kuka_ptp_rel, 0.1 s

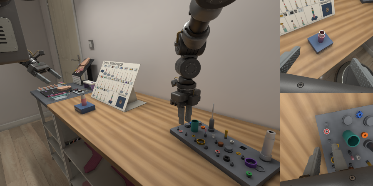R joints 83 79 -119 95 -54 -4 63, 353 -591 90, 0 0 -100, 68 -74 0, 25. L joints 91 41 -123 102 -14 11 72, 542 130 211, 13 -72 -68, -98 -18 0, 110. Torso joints 855. Camera -221 -543 390, 93 21 -31, 20 -98 -5

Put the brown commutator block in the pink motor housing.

R: PTP_REL {A1 -0.80, A2 1.15, A3 0.09, A4 -3.28, A5 0.76, A6 2.03, A7 -3.75}
